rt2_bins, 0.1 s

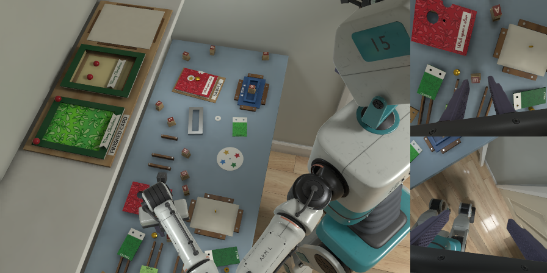R 294 -229 271, 0 0 -100, 0 -100 0, 128. L 291 522 73, 0 0 -100, -49 -87 0, 42. Base. Camera -146 651 1313, 43 -29 -86, -63 -78 -6

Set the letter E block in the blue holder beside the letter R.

0 128 128 128 128 128 128 0 128 129 128 128 128 128 172 128 128 128
